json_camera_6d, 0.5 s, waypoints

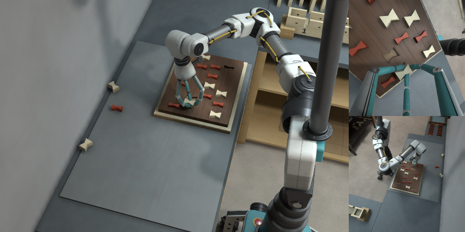R 69 -53 1816, 18 74 64, 17 62 -77, 17, tips 0 -15 199, 14 8 199, -13 7 199. Base. Camera 2259, 2 -63 -78
{"arm": {"position": [0.069, -0.053, 1.816], "rotation": [0.967, -0.253, 0.015, 0.174, 0.619, -0.766], "gripper": 0.017, "thumb": [0.000, -0.015, 0.199], "index": [0.014, 0.008, 0.199], "middle": [-0.013, 0.007, 0.199]}, "base": [0.000, 0.000, 0.000]}

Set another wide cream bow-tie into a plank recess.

{"arm": {"position": [0.073, -0.045, 1.828], "rotation": [0.962, -0.273, 0.026, 0.194, 0.612, -0.766], "gripper": 0.002, "thumb": [0.000, -0.005, 0.196], "index": [0.001, 0.001, 0.194], "middle": [0.002, -0.003, 0.193]}, "base": [0.000, 0.000, 0.000]}
